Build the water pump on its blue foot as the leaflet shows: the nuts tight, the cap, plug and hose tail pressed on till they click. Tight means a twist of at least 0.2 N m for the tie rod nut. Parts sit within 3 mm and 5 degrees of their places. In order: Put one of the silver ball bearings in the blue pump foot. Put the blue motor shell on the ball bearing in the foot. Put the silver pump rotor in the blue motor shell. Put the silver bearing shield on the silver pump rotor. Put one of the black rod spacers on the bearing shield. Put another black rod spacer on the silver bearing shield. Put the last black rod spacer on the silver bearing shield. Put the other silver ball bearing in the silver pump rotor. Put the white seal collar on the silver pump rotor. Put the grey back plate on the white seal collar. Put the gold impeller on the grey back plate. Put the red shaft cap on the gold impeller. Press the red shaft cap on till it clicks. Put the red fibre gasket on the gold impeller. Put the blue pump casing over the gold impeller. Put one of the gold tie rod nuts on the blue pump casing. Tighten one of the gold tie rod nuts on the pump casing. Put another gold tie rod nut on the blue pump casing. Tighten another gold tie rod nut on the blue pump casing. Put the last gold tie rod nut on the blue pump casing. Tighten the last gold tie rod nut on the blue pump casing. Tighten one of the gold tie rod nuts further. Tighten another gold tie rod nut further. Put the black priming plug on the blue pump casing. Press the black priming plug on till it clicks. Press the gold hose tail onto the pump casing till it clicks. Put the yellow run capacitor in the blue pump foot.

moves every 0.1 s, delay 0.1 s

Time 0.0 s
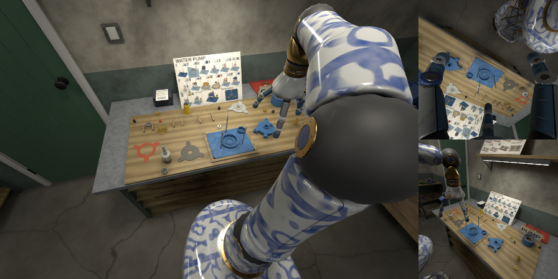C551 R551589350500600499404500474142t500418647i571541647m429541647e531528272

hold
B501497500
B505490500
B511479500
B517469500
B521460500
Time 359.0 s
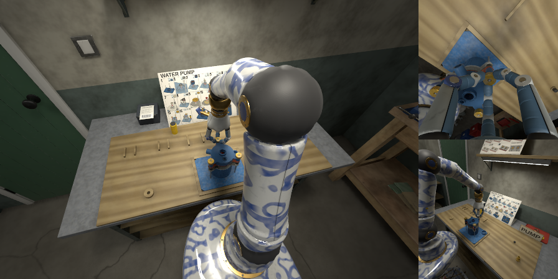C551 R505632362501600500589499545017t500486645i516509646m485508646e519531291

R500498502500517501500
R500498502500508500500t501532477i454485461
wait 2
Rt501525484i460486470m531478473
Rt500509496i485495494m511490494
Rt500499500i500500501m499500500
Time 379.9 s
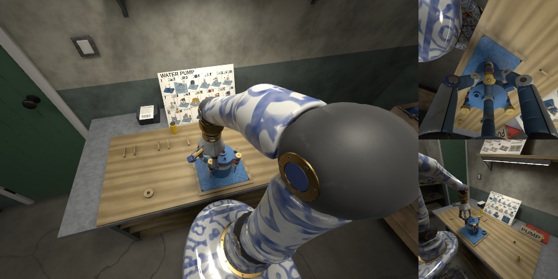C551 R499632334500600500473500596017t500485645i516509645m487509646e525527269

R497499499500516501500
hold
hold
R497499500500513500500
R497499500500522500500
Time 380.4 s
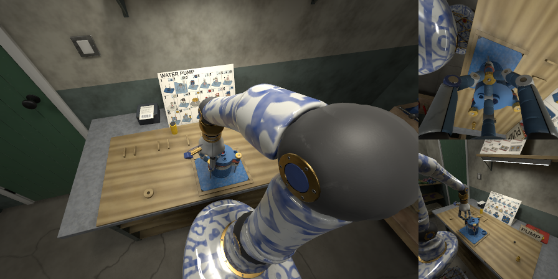C551 R498632334500600500493500600017t500485645i516509645m487509646e525527269

R497499500500516501500
R497499500500507501500
hold
hold
R497499500500512500500
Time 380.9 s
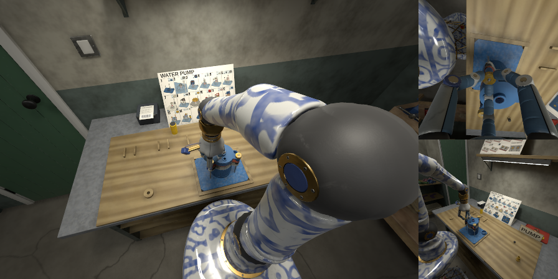C551 R498632334500600500512500599017t500485645i516509645m487509646e525527269

R497499500500522500500
R497499500500517501500m536473462
hold
hold
R497499501500512500500
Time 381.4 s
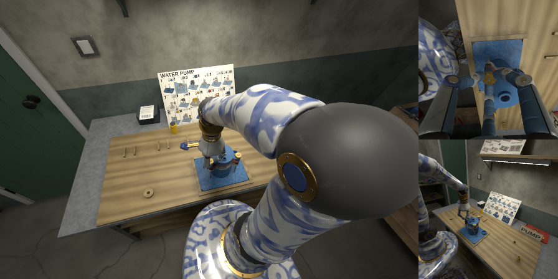C551 R498632334500600500532500595017t500485645i516509645m487510646e524527269

R497499501500522500500
R497499501500517500500
hold
R498499501
Rt501532477i459481463m535472462
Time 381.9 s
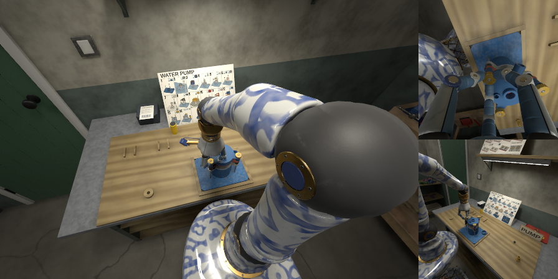C551 R498632334501600500551500586017t500485645i517509645m487510646e524527269

Rt501525484i466484475m530479474
Rt500509496i487494494m511491494
R498499501500500501500t500499500i500499500m500500501
R498499501500498501500t500499500i501500500m499500500
R499500501500492500500t500498500i501500500m499500500
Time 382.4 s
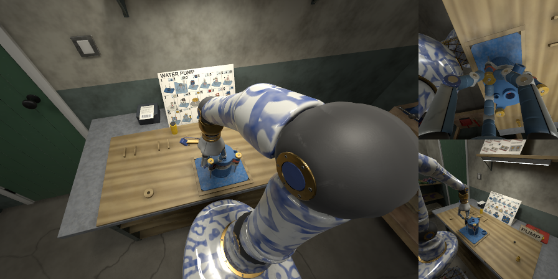C551 R498632334500600500550500587021t500483646i518509646m485511647e524527269

R501500500501473500500i502501500m500500499
R502500500501454500500t500498500i503501500m500501499
R502500500500445499500t500498499
R501500501500444499500i500500499m500501499
R500499501500444499500t500498500i499500500m497501500
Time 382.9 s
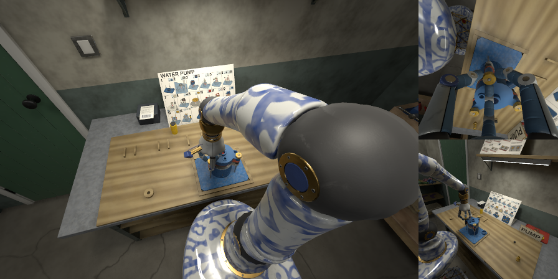C551 R499632334500600501482499598026t500480645i520510646m484512646e525527269

R500499501500443499500t500498501i500501500m497500500
R500500501500443500500t500498501i500501501m497500501
R499500501500443500500t500498501
R499500500500443499500m498500501
R499500501500443499500
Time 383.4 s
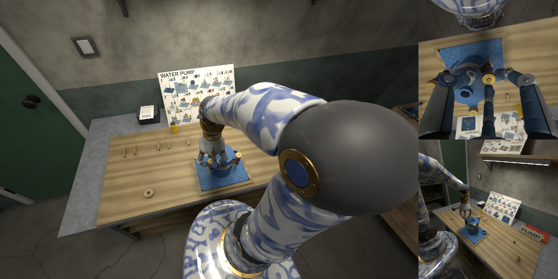C551 R499632335499600500405499532030t500477646i520511646m481512647e525527270

R499500501500443500500
R499500500501446500500
R499500499501467500500
R500500500500488500500
hold
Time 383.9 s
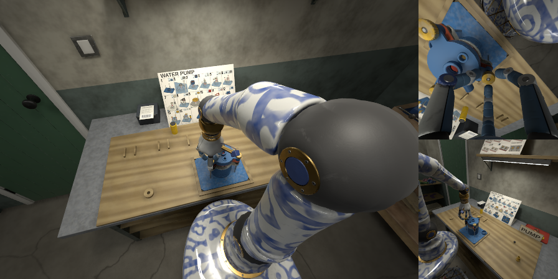C551 R498632335499600500412499452030t500477646i520511647m480512647e526527270

hold
Rt500503500i498499500m503498500
Rt500505500i496498500m505497500
Ri496498500
Rt500505500i498499500m505497499
Rt500500499i500500499m505497500
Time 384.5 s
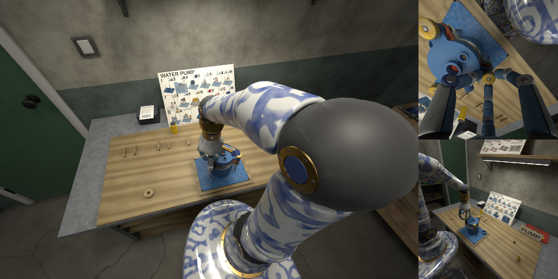C551 R498632335499600500412499452024t500481647i518510647m483510647e526527271

Rt500499500m503498500
Rt500505498i492496497m506496497
Rt500509497i488493495m510494494
R500500500500504500500
R501499500500524500500t500509497i488493495m511494494
R501499500500546500500m510494494
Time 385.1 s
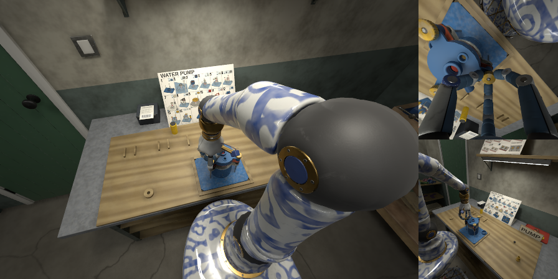C551 R498632335499600500409499458020t500482646i517509646m486508647e526527270

R501499499500556500500t500508496
R501499499500558501500i486498494m507489494
R501499500500558501500i486502495m506486494
R501499500499558501500t500509496i485505495m506483493
R501499500499558501500t500510496i483504495m507481493
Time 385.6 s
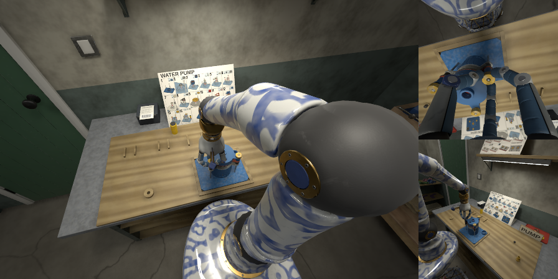C551 R499632335500600500418500557020t500482646i518504646m488513646e526527270

R501500500500554500500t500511495i481503493m509481491
R501500499500535500500t500512495m510481491
Ri481499492m510483492
Ri480499491m512487492
hold
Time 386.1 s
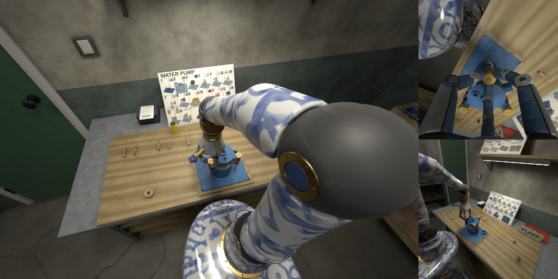C551 R499632334500600500467500594019t500484646i517508647m485508647e525527269

R500500500500504500500
R500500500500523500500
R500500500500542500500
R500500499500551501500t500510495i480499491m513485491
R500500499500552501500m514489491
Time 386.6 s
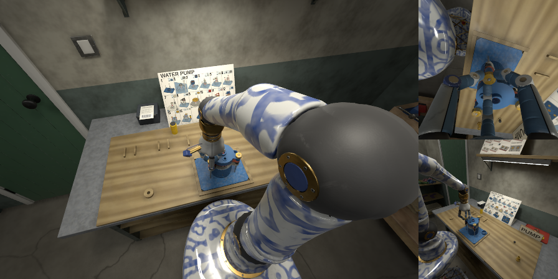C551 R499632334500600501508499600019t500484646i516510646m485507647e525527269

R500500499500553500500i481495491m514491492
R499500499499550500500
R499499500500531501500t500509496i487488492m511496495
R498499501501511501500t500510495i489484492m510495495
Ri489482492m510498496
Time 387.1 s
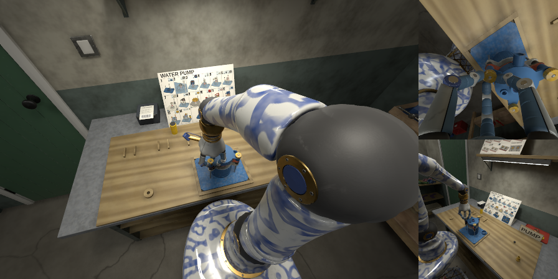C551 R499632333500600500574500567017t500484646i511517646m488503645e524527269

R497499502500500500500i490482492
Ri490481492m510499496
Rt500508497i490489494m508499497
Rt500503499i497495499m503499499
R498500502500499500500t500499500i500501500m500500499
R498500502500496500500t500499500i501500500m499500500
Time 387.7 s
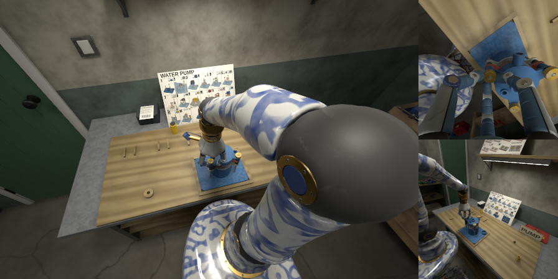C551 R499632334500600500575500566018t500483646i512517646m487504646e524527268

R498500501500493500500t500498499i502500499m499501499
R499500501501483500500t500498500i503500500
R500500501501473500500t500494500i507501500m496504499
R500500501500468500500t500494500i510499500m493508500
R500500500500471500500t500495500i507496500m492509500
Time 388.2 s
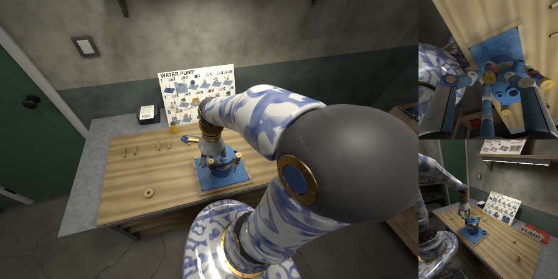C551 R499632334500600501557499582025t500480646i515518646m483506646e525527268

R500500500500482500500m495505501
R500499500500493500500i501497501m499502501
Ri500498501
hold
Rt500502500i498498500m502499500
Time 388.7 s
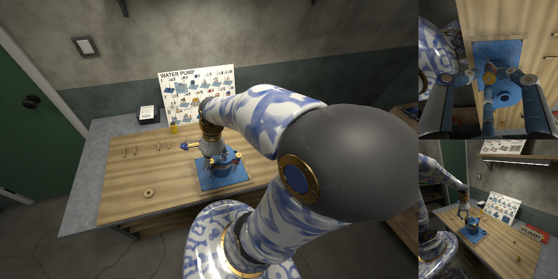C551 R499632334500600501531499595036t500475646i522514647m477513646e525527268

Rt500504500i495496499m504498500
Rm504498500
Rt500504500i496497500m504498500
Rt500504500i496498500m504497500
Rt500504500i501500500m504497500
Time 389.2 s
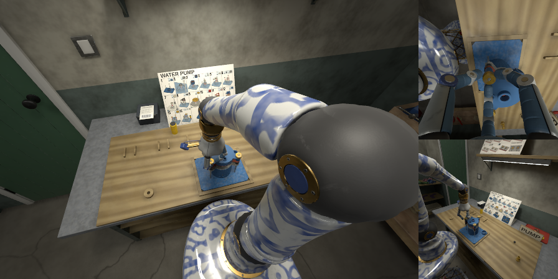C551 R499632334500600501531499595026t500479646i518511647m482511646e525527268

Rt500504501m504497500
Rt500504501m504498500
Rt500506497i490495496m508495496
Rt500519489i473485484m525486483
Rt500530478i461478468m537478466
Rt500526482i466481474m533481472
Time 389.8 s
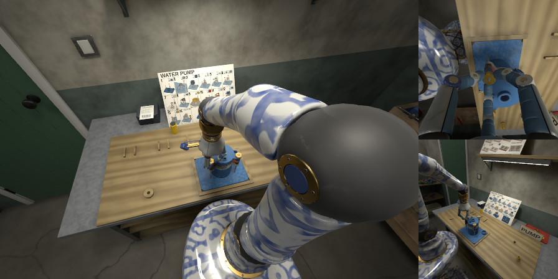C551 R499632334500600501531499595018t500484646i517509646m485508646e525527268

R500500500500501500500t500523485i470483478m530483476
R500499501500504500500t500522486m530483477
R498499501500508500500
R498499501500511500500
R498499501500512500500t500526483i466482474m533481472
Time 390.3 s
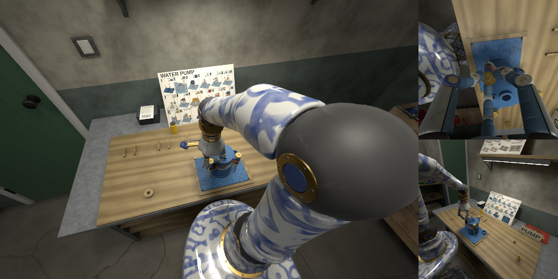C551 R498632334500600501539499592018t500485645i517508646m486508646e525527269

R498499501500508500500t500529480i462481469m536478467
Rt500531477i459481464m538476462
Rt500531478m537475463
hold
R498499502500502501500i458482464
R498499502500507501500
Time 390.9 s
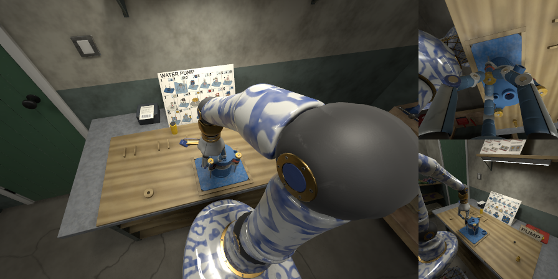C551 R498632334501600501547499588017t500485645i517507645m487510645e524527269

R498499502500511500500
R498499502500513500500i458483464m536473462
R498499502500512500500
R498499502500508501500
Ri456486464m534471463
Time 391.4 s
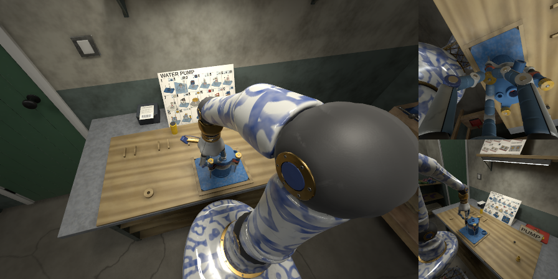C551 R498632334501600500562500579017t500485645i519505645m488511645e524527269

hold
hold
Rt500521487i467488478m527479477
Rt500505498i491497497m507494497
Rt500499500i501500500m499500500
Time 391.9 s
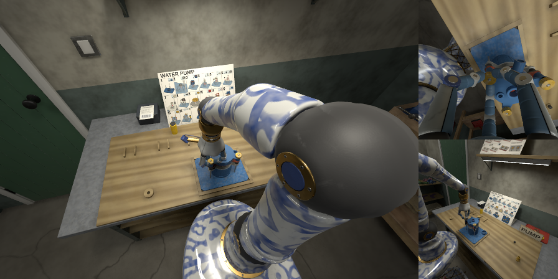C551 R498632334500600500563500578018t500485645i518505645m488512645e524527269

Rt500499500i501501500m499500500
Rt500499499i502501500m500500499
Rt500499499i502501500m500500499
Rt500495500i504504500m495502499
Rt500492501i503505501m493501500
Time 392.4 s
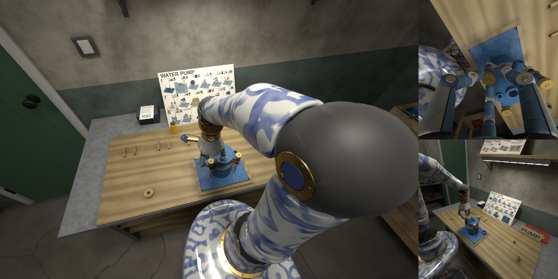C551 R498632334500600500563500577024t500482645i520506646m484513646e524527269

Rt500494502i502505501m492500501
Ri500504501m496499501
R500495500t500499501
R501483501
R507474505
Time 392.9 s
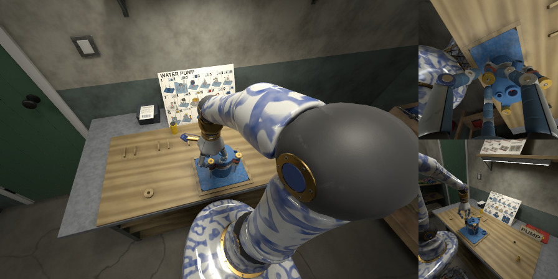C551 R498630334500600500563500577035t500475647i522512647m477513647e525527269

R520473516
R531479526500500499500
R537490532
R540500533
R540507533
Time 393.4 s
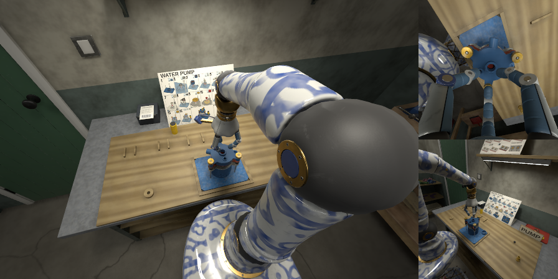C551 R512620346500600500563500577035t500475647i522513647m477513647e525527270

R539510533501499499500
R539513533
R539515533
R539516533
R538517532
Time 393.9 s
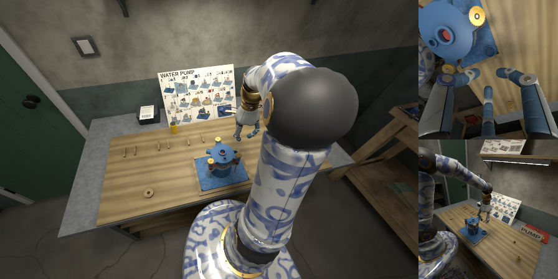C551 R533627364500600500563500578035t500475647i522513647m477513647e526530288

R538519532
R538520533
R537520532
R537521531501499500500
R537522531
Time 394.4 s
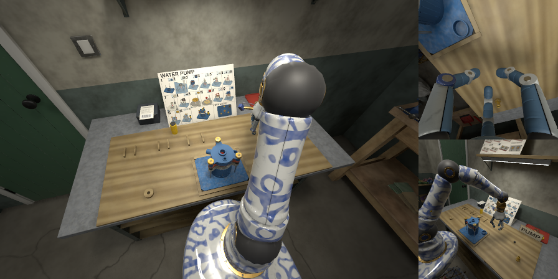C551 R553637382500600500562500578035t500475647i522513647m477513647e531538309

R536523531
R535524531501500499500
R535525531
R535527531
R532527528
